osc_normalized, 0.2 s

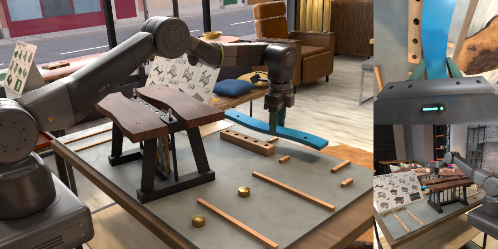R 815 -107 84, 0 7 -100, 96 27 2, 51. Base. Camera -71 -845 532, 55 76 -35, 79 -61 -8

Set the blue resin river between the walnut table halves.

[-0.001, -0.001, 0.075, -0.002, 0.001, 0.007, 0.26, 0.000, 0.000, 0.000]
